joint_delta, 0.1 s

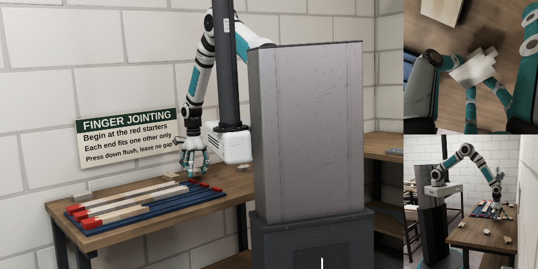R joints -21 48 98 0 34 115, 574 193 41, 0 0 -100, -8 -100 0, 46, tips 0 -32 147, 101 -33 138, 17 25 147, -18 25 147, -102 -33 139. Torso joints 785. Base. Camera -995 413 439, 98 -16 -15, -17 -98 -7

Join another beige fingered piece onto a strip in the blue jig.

R498472512499517472485t500506498i499501502m498496498r501496499l500500499 B500500500
